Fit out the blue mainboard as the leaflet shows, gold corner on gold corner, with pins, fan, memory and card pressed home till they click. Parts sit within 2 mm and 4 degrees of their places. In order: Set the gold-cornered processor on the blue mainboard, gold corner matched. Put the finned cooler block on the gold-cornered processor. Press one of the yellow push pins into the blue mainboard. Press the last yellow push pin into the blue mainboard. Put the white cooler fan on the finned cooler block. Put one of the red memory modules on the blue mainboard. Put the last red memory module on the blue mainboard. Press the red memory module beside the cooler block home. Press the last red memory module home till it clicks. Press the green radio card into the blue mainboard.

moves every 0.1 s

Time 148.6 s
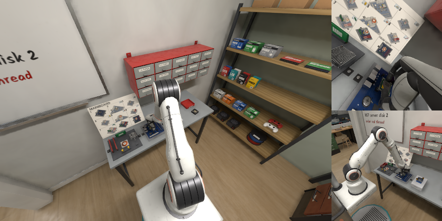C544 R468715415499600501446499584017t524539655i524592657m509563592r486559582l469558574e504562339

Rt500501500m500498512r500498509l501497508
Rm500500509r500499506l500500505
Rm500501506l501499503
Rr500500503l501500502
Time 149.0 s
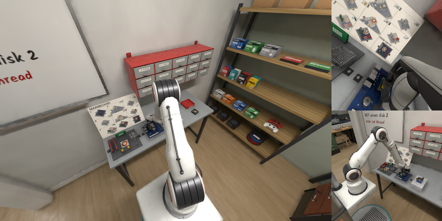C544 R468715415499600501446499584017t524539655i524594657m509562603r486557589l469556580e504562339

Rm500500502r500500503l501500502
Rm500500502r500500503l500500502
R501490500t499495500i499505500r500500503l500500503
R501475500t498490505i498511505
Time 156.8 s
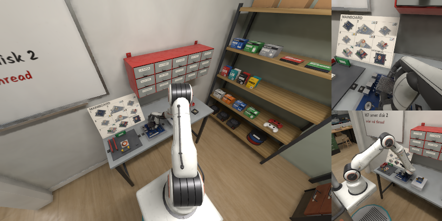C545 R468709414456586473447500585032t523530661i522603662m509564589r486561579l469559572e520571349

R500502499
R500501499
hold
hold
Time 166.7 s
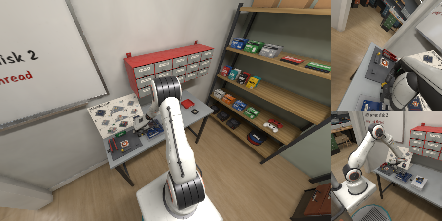C544 R454701388495600508405498470000t525552655i526579657m509564589r486561580l469559572e505557336

R538499536500485498500
R535501533500486498500
R531503530500486498500
R524507523500489499500
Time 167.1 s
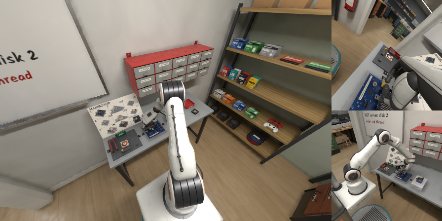C545 R468702401495600507412499452000t525552655i526579657m509564589r486561580l469559572e511567345

R515513514
R506513506500499499500
R502507502
hold
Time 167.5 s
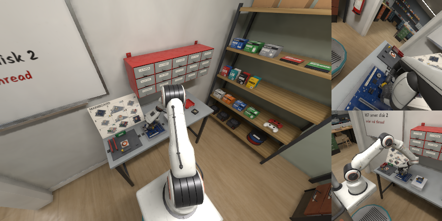C545 R474706407495600506416499446000t525552655i526579657m509564589r486561580l469559572e512573349

hold
hold
hold
hold
R499499499
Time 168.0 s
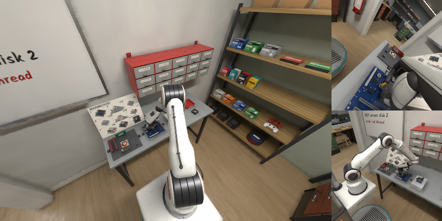C545 R474706407495600506416499446000t525552655i526579657m509564589r486561580l469559572e512573349

hold
hold
hold
R500500498502500501500
R501501497503500502500
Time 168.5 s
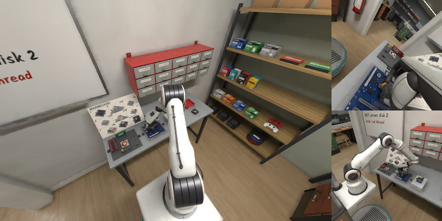C545 R473707407495600507416499446000t525552655i526579657m509564589r486561580l469559572e512572349

R501501498
R500501499500500501500
R500502499
R501502499
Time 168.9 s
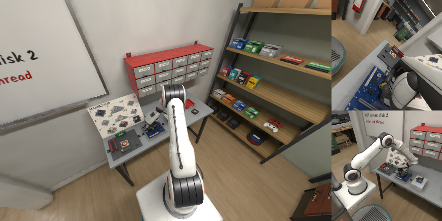C545 R473708407493599508416499446000t525552655i526579657m509564589r486561580l469559572e512572349

R501502499
R500502499
hold
hold
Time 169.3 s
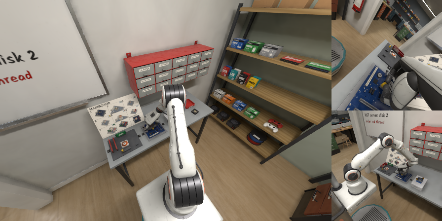C544 R473708407493599508416499446000t525552654i526579656m509564589r486561580l469559572e512573349

R500502499t500509496i501492497m500500501l501500501
R500503499t502517491i503484492m500500503r500499502l501499502
R501504499t503526485i505476485
R501505499t504527484i505475483m500500501r499500500l501500500
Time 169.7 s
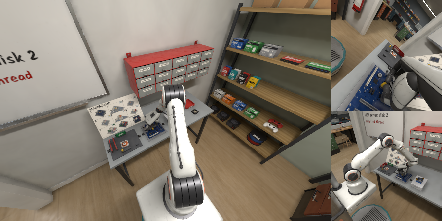C544 R473709407493599508416499446000t524553654i526579657m509563591r486561581l469559573e512573350

R501506499i505474483m500500499l500501499
R501508499t504527484m500500498r500501498
R501509498
R501510498
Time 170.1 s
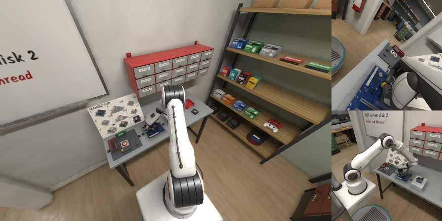C544 R473710407493599508416499446000t524553654i526579657m509564590r486561580l469559573e512574350

R501509498
R502510497
hold
hold
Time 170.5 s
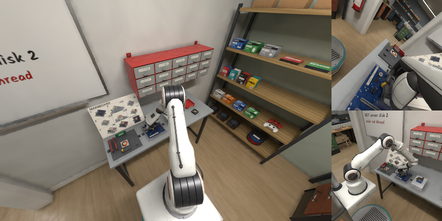C544 R473710407493599509416499446000t524553654i526580657m509564590r486561580l469559573e512574351

R501510497
hold
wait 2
R502510498
hold
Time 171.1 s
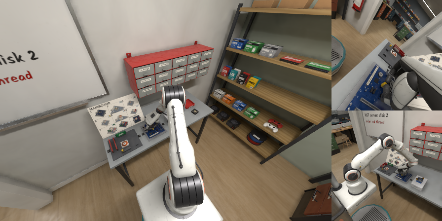C544 R473710407493599508416499446000t524553654i526580656m509564590r486561580l469559573e512575351

hold
R502510498
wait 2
R502510499
hold
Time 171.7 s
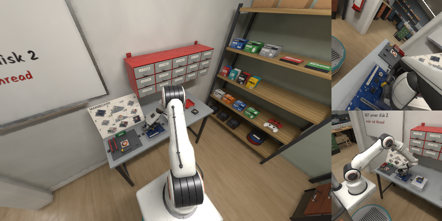C544 R473711408493599508416499446000t524553654i526579656m509564590r486561580l469559573e512575351

hold
R502510499
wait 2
R502506499t502514493i503486493
R502502499t500500499i500499500
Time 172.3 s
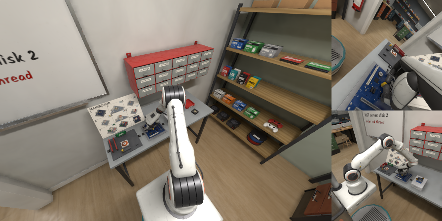C544 R473710408493599509416499446000t524553654i527579656m509564590r486561580l469559573e512575351

R502500499t500499500i500501500
R502499499t499498500i499502500
R501498499t499497500i499503500
R501498499t500496500i499503500
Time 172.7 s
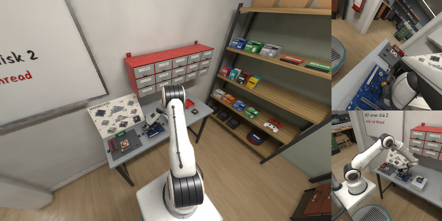C545 R474710407493599508416499446000t524552654i526581657m509564590r486561580l469559573e512574350

Ri499504500m500499503r500499502l500499502
Rm500499508l501497504
Ri500502500m500498510r500497509l502496506
Rm500499510r500499506l501498507
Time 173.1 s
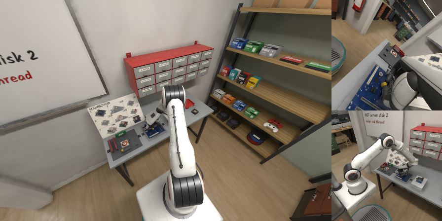C545 R474710407493599508416499446004t524548654i525585657m509562597r486559584l469556576e513574350

Rt500504500i500497500m499500509r500498510l501499508
R500500498t500505500i500495500
R501500497
Rt500503501i501495500
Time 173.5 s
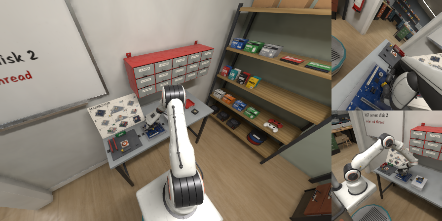C545 R474710407493599508416499446000t524552654i526582657m509561605r486557593l470555584e513574350

R501500498i501495500
Rt500498500i501495500
R501500498t500500499i500498499
Rt501505497i501495497m500500497r500500497l500501498
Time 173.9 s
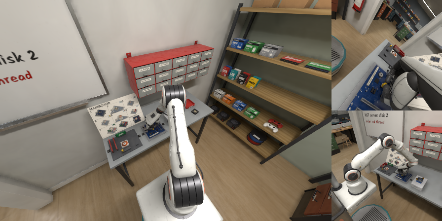C545 R474710406493599508416499446000t524552655i526579658m509562605r486557593l470555584e513574350

Rt501508496i501493495m500500495r500500496l501500496
Rt501509496i501492495r500500496l501501496
Ri501491495m500500495r500500496l501501496
Rt502511495i502489494m500500496r500500496l501501496
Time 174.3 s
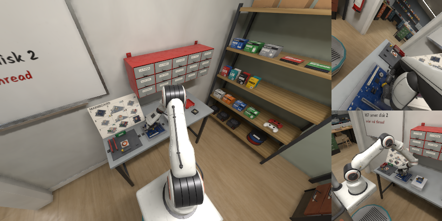C545 R474710406493599508416499446000t524552654i526580657m509562600r486557589l470556580e513574350

R500500500t502513494i502487493m500500496r500500496
R499500500i503487493m500500496r499501496l500501497
R498500501t502514494m500500496r499501496l500501497
Rm500500496r499501496l500501497
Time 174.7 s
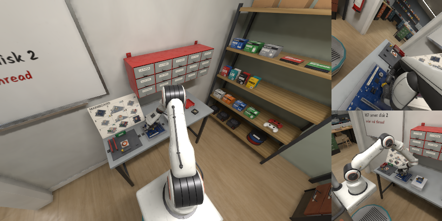C545 R474710407493599508416499446000t524552654i526580657m509562595r486558584l470557576e512574350

R499500500i502486492m500500496r500501497l500501497
hold
Rm500501497r500502498l500501498
hold
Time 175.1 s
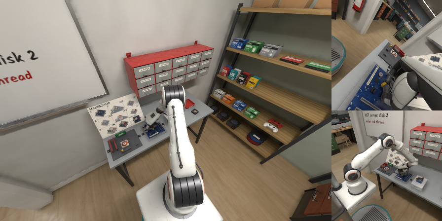C545 R473710407493599508416499446000t523553655i526579657m509562590r486559581l469559573e512574350

Rt502510495i502489495m500501499
Rt501504498i501496498m500500501r500499500l500500501
Rt500499500i500501500m500499501r500499501
Ri500502500m500499501
Rt500498500i500503500
Rt500497500i500503500
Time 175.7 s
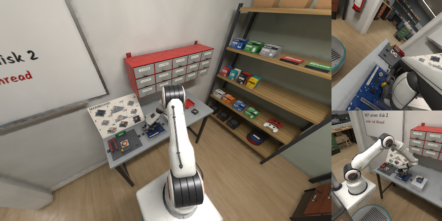C545 R473710407493599508416499446000t524552655i526581657m509562590r486559581l468559573e512574350

Rt500496500i500503500
Rt499496500i499502500
Rt499497500
hold
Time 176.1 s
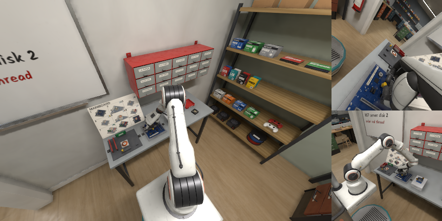C545 R473710407493599508416499446004t523548654i525584657m509562590r486559581l468559573e512574350

hold
R501499498
hold
R502499497m500500501r500500501l501499501
R502499497t501502501m500499507r500500505l501498505
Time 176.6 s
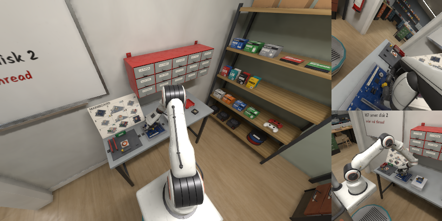C545 R474710406493599508416499446004t523547654i525584657m509562591r486559581l469558574e513574350

Rt501502500m500500509r500499505l500499505
Rm500500509r500496506l500499505
Rm500500503r500499507l500500504
Rm500500503r500500506
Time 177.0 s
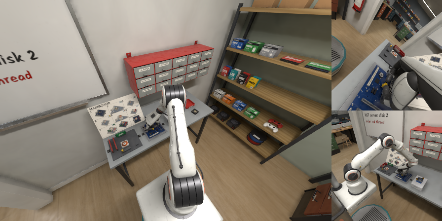C545 R474710406493599508416499446002t524549655i525584657m509561600r486556590l469557580e513574350

Rt500502500i500497500m500501505r500501505l501498505
Rt501505500i501494500
hold
Rt500504500i500494499
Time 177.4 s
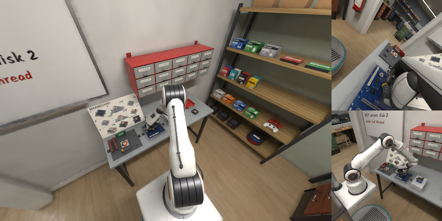C545 R474710406493599508416499446000t524552655i526580658m509562605r486557594l469555584e513574350

Rt500500499i500498499
Rt501503498i501495497m500500498r500501498l501501498
Rt501506497i501493496m500500495r500500496l501501496
Rt501507497i501492496r500500496
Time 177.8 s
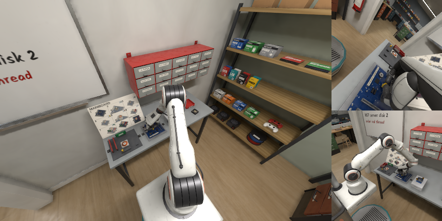C545 R474710406493599508416499446000t524552655i526579657m509562601r486557591l470556582e513574350

Rt501508497m500500495r500500496l501501496
Rt501508496m500500496r500500496l501501497
Rm500500496r499500496l501501497
R501499500m500500496r499501496l500501497
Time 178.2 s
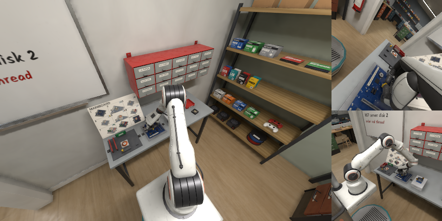C545 R474710406493599508416499446000t524552655i526579657m509562596r486557586l470557578e513574350

Rm500500496r500501496l500501497
Rm500500496r500501496l500501497
Rm500500496r500501496l500501497
hold
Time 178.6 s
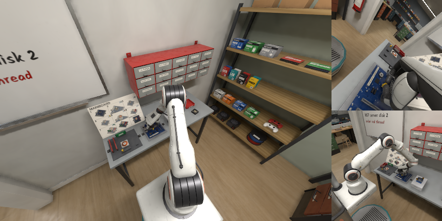C545 R474710406493599508416499446000t524552655i526579657m509562592r486558582l470559574e513574350

Rm500501497r499502498l500501498
Rt501506497i501494497m500501499
R500499500t500502499i500498499r500500501l500500501
Rt500499500i500501500m500499502
R500498500t500498500i500502500
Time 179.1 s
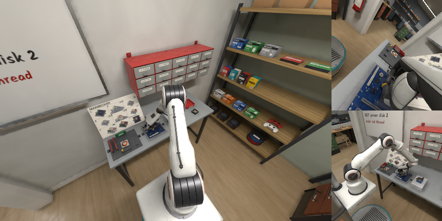C545 R474710406493599508416499446000t524552655i526580657m509563590r486559581l469559574e513574350

Rt500497500i500502500
R500498499t500495500i499505500m500500503r500499502l501499502
R500498499t500497500i499505500m500499508r500499503l501498505
R500495499m500500509r500499508l500499505
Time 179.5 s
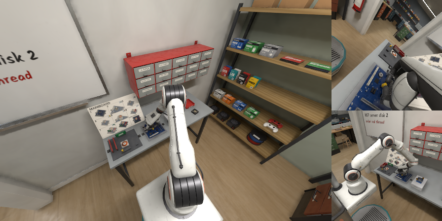C545 R474710406493599508416499446004t524547655i525584657m509562594r486558583l469558576e513573350

R500491499m500500505l501498506
R497481496i500500499m499500503r500500506l501498505
R492473491m499500503r500500503l501498504
R479478479m500499504r500500503l500500502
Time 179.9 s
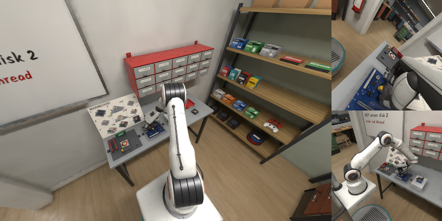C545 R472702405493599509416499446005t524547655i525586657m509561601r486557591l470555583e512568346

R467489468m500500503l500500502
R461497463m500501503r500500502
R461499463
R462501463m500501502
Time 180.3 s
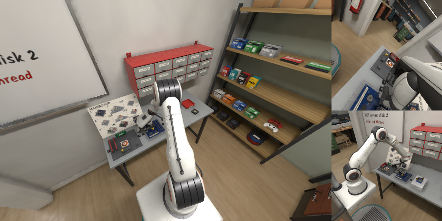C544 R459700392494599509416499446005t524547655i525586657m509561604r486557593l470555585e505560339

R461500463
R461500462499500501500
R461500463
R461501464499500501500
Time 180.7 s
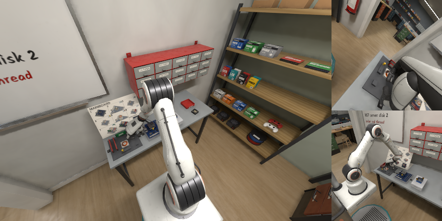C544 R440700375494599508416499446006t524547655i525586657m509562605r486557594l470555585e496556332

R461501463
R461500463
R463500465
R470500471
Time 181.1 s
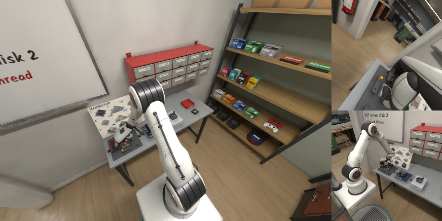C544 R425701361494600508416500446006t524547655i525586657m509562605r486557594l470555585e488554324

R478500479499500501500
R488499489
hold
hold
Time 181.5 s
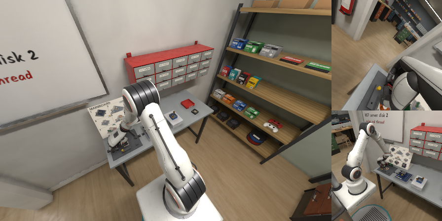C544 R417701353494600508416499446006t524547655i525586657m509562605r486557594l470555585e485554322

hold
hold
hold
hold
R502499500
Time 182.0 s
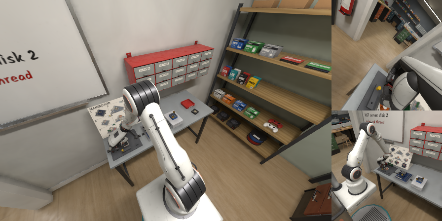C544 R417701353494600507416498446006t524547655i525586657m509562605r486557594l470555585e485554322

hold
hold
hold
R501512501
R501524502
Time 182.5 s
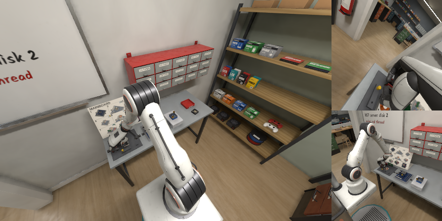C544 R417702354493600507416498446006t524547655i525586657m509562605r486557594l470555585e484556323

R501525502
R501517501
R501509500
R501504500
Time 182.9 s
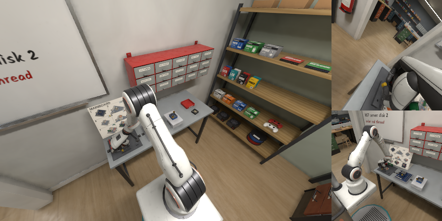C544 R417712354494600507416498446006t524547655i525586657m509562605r486557594l470555585e481561327

hold
hold
hold
Rt500505500i500495500
hold
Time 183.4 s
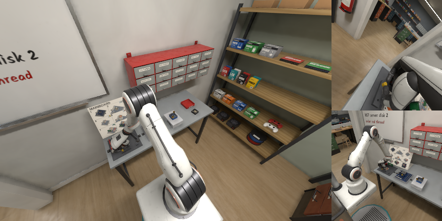C544 R417712354493600507416498446002t524549655i525584657m509562605r486557594l470555585e481561328

hold
Rt500503500i501495500
Rt500503500i501495500
Rt500503500i501495500
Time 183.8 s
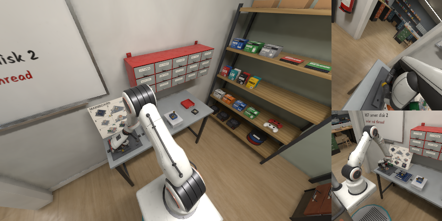C544 R417712354493600507416498446000t524553655i526580657m509562605r486557594l470555585e481561328

Rt500499499i500499499
Rt500502498i500497498m500500499r500500499l501500499
Rt501503497i501496497m500500496r500500496l501501496
Rt501504498m500499495
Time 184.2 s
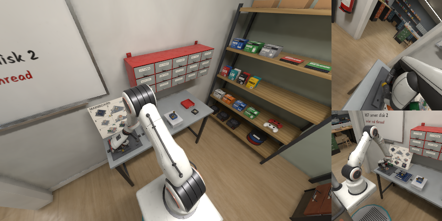C544 R417712354494600507416498446000t524552655i526580656m509562603r486557591l470556582e481561328

Rt501505498i501495498m500500495r500500496l501500496
Rm500500495r500500496l500501497
Rt501506497m500500496r500500496l500501497
Ri501494497m500500496r499501496l500501497
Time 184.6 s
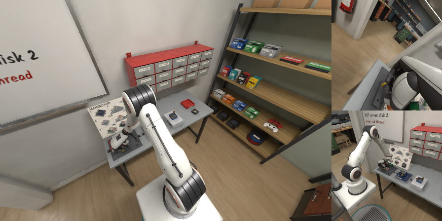C544 R417712354493600507416498446000t524552655i526580657m509562597r486557586l470557578e481561328

Rm500500496r499501496l500501497
R501491500
R501477500m500500496r500501496l500501497
R506468507
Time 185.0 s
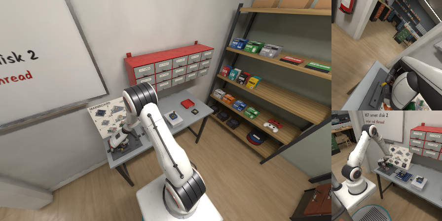C544 R417706355493599507416498446000t524552655i526580657m509562592r486558582l469558575e483559326

R514468518m500501497r500501497l500501497
R521477530m500502498r500502498
R526488538
R528497542
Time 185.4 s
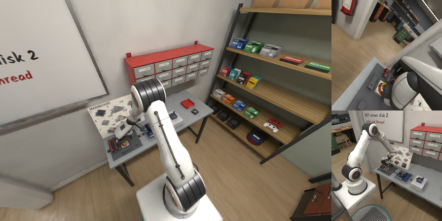C544 R426698369493599507416498446000t524552655i526580657m509564590r486560580l469559572e490555327

R529500543m500500499r499502499
R529500543
R529499542
R529499542
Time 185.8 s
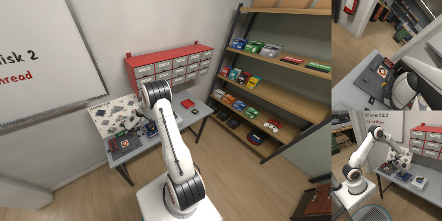C544 R438698387493600507416498446000t524552655i526580657m509564589r485561579l469559572e496561336

R528500543
R528500543
R528499542
R528499542
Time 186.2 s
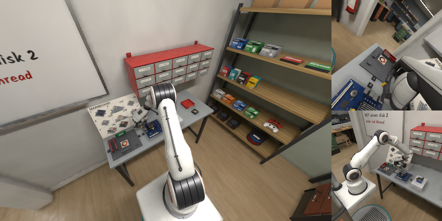C544 R450698406493600506416498446000t524552655i526580657m509564589r485561579l469559572e501569345

R528500543501500500500
R526502539
R524506535
R517512526
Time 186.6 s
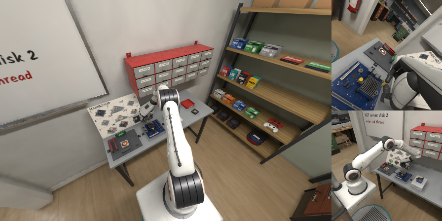C545 R461700423493600506416497446000t524552655i526579657m509564589r485561579l469559572e507581353

R508519512
R502517503
R500508499
hold
